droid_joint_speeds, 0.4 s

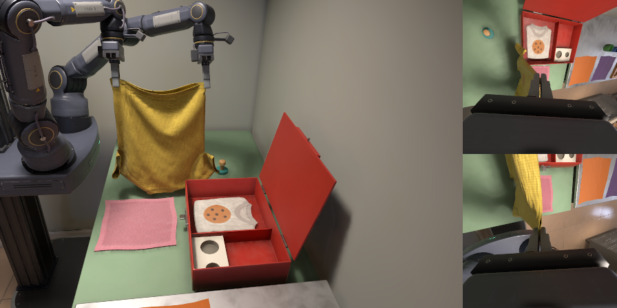R joints -32 10 20 100 -30 104 55, 296 -112 446, 3 -37 -93, -2 -93 37, 3. L joints -33 60 -2 23 1 93 31, 585 -113 447, 6 -37 -92, -2 -93 37, 2. Torso joints 576. Base. Camera 463 -1174 815, 18 84 -51, 98 -16 7

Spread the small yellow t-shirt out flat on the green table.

[0.00, 0.00, 0.00, 0.00, 0.00, 0.00, 0.00, 0.95, 0.00, 0.02, 0.00, -0.04, 0.00, 0.03, 0.00, 0.97, 0.000, 0.000, 0.000, 0.000]
